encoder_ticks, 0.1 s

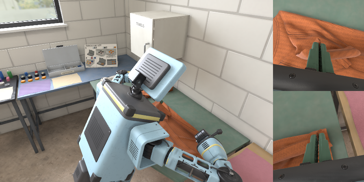R joints 109 63 -95 126 -148 65 78, 552 -278 58, 72 0 -70, 0 -100 0, 4. L joints 112 58 -82 135 -124 86 77, 483 228 114, 54 0 -84, 0 -100 0, 3. Torso joints 364. Base. Camera -259 -724 950, 40 75 -52, 88 -48 -1
3290,2768,965,3481,362,2791,2937,4,3322,2712,1113,3589,632,3025,2921,3,364,0,0,2048

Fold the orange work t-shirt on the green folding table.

3303,2759,977,3462,385,2788,2917,6,3348,2696,1137,3547,657,3028,2888,0,364,0,0,2048
